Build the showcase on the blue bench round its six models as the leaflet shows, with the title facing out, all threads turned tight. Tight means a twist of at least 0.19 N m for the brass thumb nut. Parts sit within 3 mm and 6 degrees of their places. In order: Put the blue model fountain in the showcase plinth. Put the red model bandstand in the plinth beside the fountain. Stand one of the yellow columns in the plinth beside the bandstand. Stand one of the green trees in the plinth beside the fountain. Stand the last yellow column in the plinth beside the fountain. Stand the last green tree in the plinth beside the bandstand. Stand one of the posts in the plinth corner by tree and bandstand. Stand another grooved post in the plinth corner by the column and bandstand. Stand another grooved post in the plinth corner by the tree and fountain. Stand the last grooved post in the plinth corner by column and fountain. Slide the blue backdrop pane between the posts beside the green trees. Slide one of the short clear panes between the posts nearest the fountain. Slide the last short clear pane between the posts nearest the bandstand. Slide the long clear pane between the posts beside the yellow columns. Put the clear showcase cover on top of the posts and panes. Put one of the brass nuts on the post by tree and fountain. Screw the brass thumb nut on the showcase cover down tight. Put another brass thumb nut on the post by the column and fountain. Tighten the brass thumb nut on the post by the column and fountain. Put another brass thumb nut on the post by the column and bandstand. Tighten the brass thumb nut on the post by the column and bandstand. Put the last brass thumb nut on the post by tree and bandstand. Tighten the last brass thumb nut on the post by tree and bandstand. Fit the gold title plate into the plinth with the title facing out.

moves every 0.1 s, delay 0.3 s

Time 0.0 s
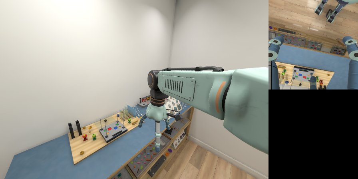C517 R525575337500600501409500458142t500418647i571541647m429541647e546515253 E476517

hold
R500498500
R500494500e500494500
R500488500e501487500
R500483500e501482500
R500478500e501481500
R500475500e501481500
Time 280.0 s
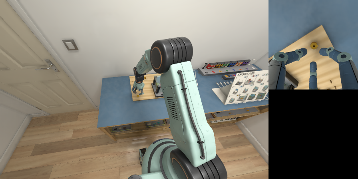C553 R511670374500600499441501581034t500475647i522513647m478513647e529542322 E493553

R500500500
hold
R500500500500499500500
R499501500500493500500
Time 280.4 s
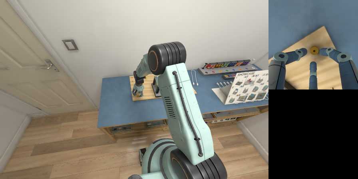C553 R511674374500600500441500581034t500475647i522513647m478513647e529544323 E493553

R498503499500487500500
R498507499500484500500
R498511499500483500500
R499512500500489500500
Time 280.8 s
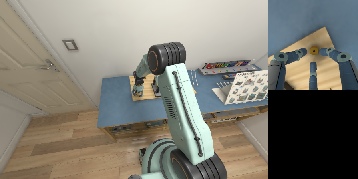C553 R511675374500600500433500574034t500475647i522513647m478513647e528545323 E493553

R500512500
hold
R500503500
hold
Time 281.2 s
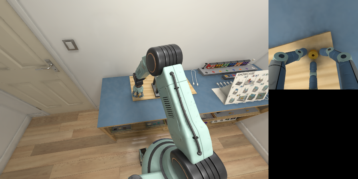C553 R510680374500600500422500563034t500475647i522513647m478513647e527548325 E493553

hold
Rt500505500i495497500m504498500
hold
Rt500505500i495497500m504497500
Rt500505500i495497500m504497500
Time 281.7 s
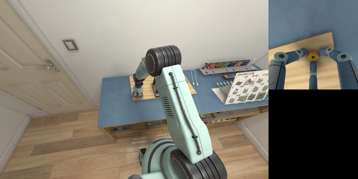C553 R510680374500600500422500563034t500475647i522513647m478513647e527548325 E493553

Rt500505500i495497500m504497500
Rt500503500i497498500m505498500
Rt500503498i495497497m504498498
Rt500509495i488493493m511494494
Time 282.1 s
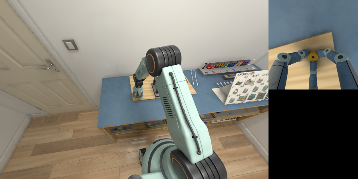C553 R510680374500600500422500563022t500481647i516510647m483510647e527548325 E493553

Rt500514493i482489489m517490490
Rt500511495i486492492m513492492
hold
Ri487492493
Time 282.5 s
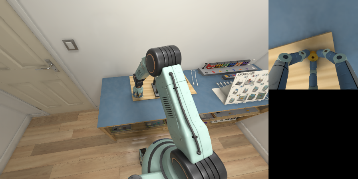C553 R510680374500600500422500563019t500483646i514509647m484509647e527548325 E493553

hold
hold
R501487500
R502472500500499500500
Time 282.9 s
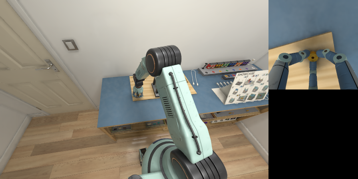C553 R510680374500600500422500563019t500483646i514509646m484508646e527548325 E493553

R505459501500497500500
R509451501500495500500
R518447503500490500500t500511495i486492493m514492493
R528447505499485500500t500513494i484491491m516491491
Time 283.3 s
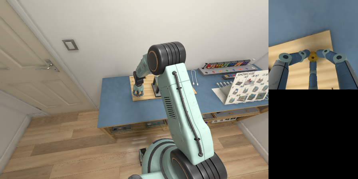C553 R511670374500600500421500561019t500483646i514508646m484508646e529541321 E493553

R539455506499480500500t500514493i482490490m518490490
R547462507500475500500t500515493i482489489m519490489
R554473508500471500500
R558481509499469500500
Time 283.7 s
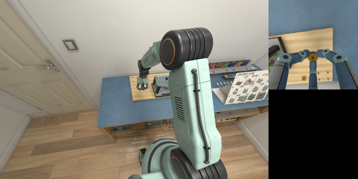C553 R523648376500600500410500543018t500483646i514509646m484509646e538529312 E493553

R560490509499468499500
R561495509500467499500
R561498509500467500500
R561500508500467500500
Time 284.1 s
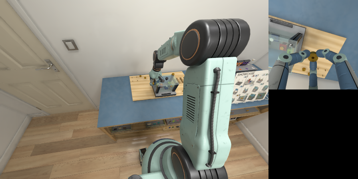C553 R548639379499600500400499499018t500483646i514508646m485509646e550525310 E493553

R560501508500467499500
R560500509500467499500
R555500508500470500500
R547500507501474500500i481490489m518488489
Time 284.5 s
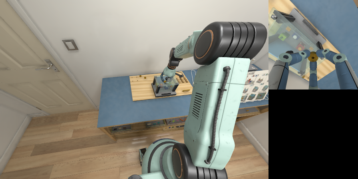C553 R575638383499600499413499451018t500483646i514508646m485509646e562528312 E493553

R535500505501480499500
R524500503500486499500
R513500502t500512494i484491491m516491491
Rt500510495i487493493m513493493
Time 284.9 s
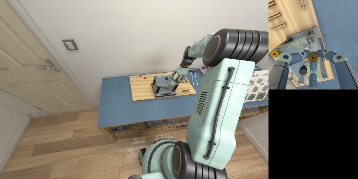C553 R595638386500600500438500421018t500483646i514508646m484508646e572533315 E493553

hold
Rm514492493
hold
R500500500500499500500
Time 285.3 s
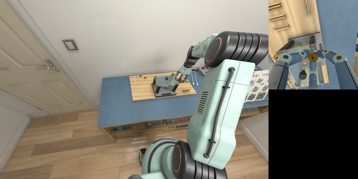C553 R599638386500600500443500418019t500483646i514509646m484508646e573534315 E493553

R500501500
R501504500
R501505500
R501505500
